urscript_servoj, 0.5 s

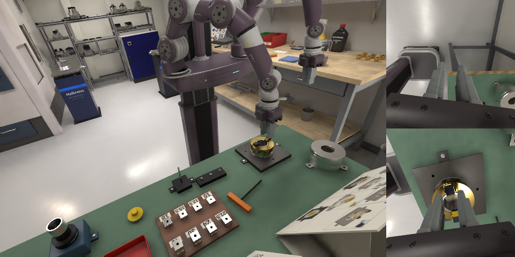R joints -31 30 58 63 0 27 123, 415 29 946, 4 2 -100, 100 -2 4, 26. L joints 37 18 24 120 0 14 -137, 312 377 1052, 5 4 -100, 98 -17 4, 22. Torso joints 855. Base. Camera 874 -485 1420, -78 32 -54, 45 89 -12
servoj([-0.5495, 0.5197, 1.0091, 1.0957, -0.0055, 0.4654, 2.1471]) # right
rq_move(185) # right
servoj([0.6417, 0.3192, 0.4137, 2.0986, 0.0064, 0.2456, -2.3893]) # left
rq_move(195) # left
set_torso([0.855])
set_base([0.000, 0.000, 0.0000])

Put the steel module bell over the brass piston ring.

servoj([-0.3821, 0.0837, 1.2815, 1.4800, -0.0230, -0.0464, 2.2563]) # right
servoj([0.3699, 0.3668, 0.5468, 2.0784, -0.0032, -0.2148, -2.1004]) # left
rq_move(255) # left
set_base([0.000, 0.000, -0.0004])
